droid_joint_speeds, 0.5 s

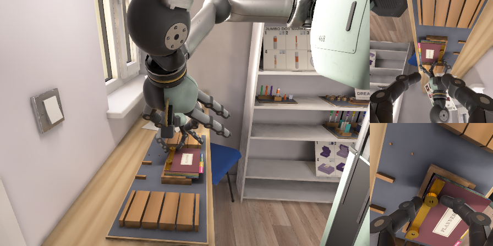R joints 96 7 -124 79 -58 11 -45, 566 -47 75, 0 0 -100, -88 -47 0, 26, tips 0 -22 145, 23 102 129, 0 21 146, -23 102 130. L joints 100 62 -98 103 -64 30 -42, 522 214 272, -1 -57 -82, 100 -2 0, 30, tips 0 25 145, 23 -103 129, 0 -23 146, -23 -102 129. Torso joints 856. Base. Camera 473 642 455, 7 -92 -38, -100 -7 0

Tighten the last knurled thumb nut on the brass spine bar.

[-0.04, 0.02, 0.07, -0.03, -0.06, -0.02, 0.13, 0.91, 0.000, 0.018, -0.004, 0.000, 0.000, 0.000, 0.000, -0.022, -0.006, 0.000, -0.003, 0.003, 0.00, 0.00, 0.00, 0.00, 0.00, 0.00, 0.00, 0.76, 0.000, 0.000, 0.000, 0.000, 0.000, 0.000, 0.000, 0.000, 0.000, 0.000, 0.000, 0.000, 0.000, 0.000, 0.000, 0.000]
